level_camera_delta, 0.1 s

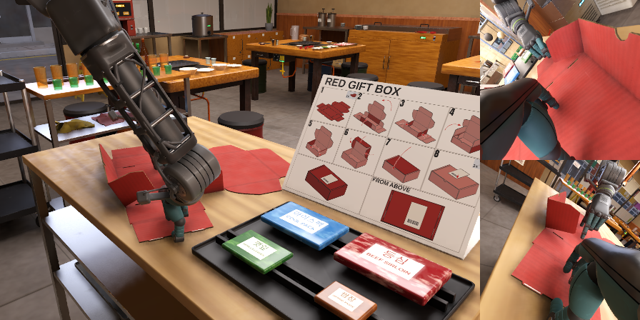R -143 442 728, -6 99 12, -36 -14 92, 28, tips 16 17 107, 16 77 108, 6 43 75, -10 41 66. L -209 427 987, 18 98 6, -41 2 91, 66, tips 17 11 123, 16 -97 126, 6 -44 74, -10 -40 66. Base. Camera 1262, 0 37 93, 100 1 0

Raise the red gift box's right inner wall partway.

R497501504501500500499t499501500i500500500m500500500r500500500 L496514507502500501485t503497500i503501500m500500500r500500500 B500500500
